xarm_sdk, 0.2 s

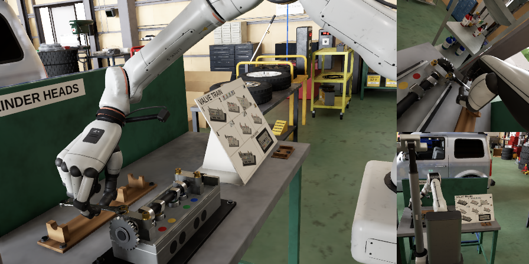R 673 264 108, 8 9 -99, -15 99 8, 0, tips 25 52 154, 26 81 156, 9 64 89, -14 62 79, -31 59 72. Base. Camera 151 724 476, 48 -83 -29, -87 -48 -6
arm.set_servo_cartesian([673.2, 264.4, 107.9, 175.5, 5.5, -171.6])
arm.set_gripper_position(0)
arm.move_thumb(24.9, 51.9, 153.8)
arm.move_index(25.7, 81.2, 156.1)
arm.move_middle(9.1, 63.5, 89.4)
arm.move_ring(-14.4, 61.5, 79.0)
arm.move_little(-31.4, 59.3, 71.9)
base.move(0.0, 0.0, 0.0)

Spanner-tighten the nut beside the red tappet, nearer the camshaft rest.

arm.set_servo_cartesian([673.3, 254.7, 107.8, 175.5, 6.0, -179.1])
arm.set_gripper_position(3)
arm.move_thumb(26.5, 61.8, 149.8)
arm.move_index(27.8, 69.9, 150.1)
arm.move_middle(9.1, 63.6, 89.4)
arm.move_ring(-14.6, 61.9, 78.6)
arm.move_little(-30.7, 59.3, 72.0)
base.move(-0.1, -0.1, 0.0)
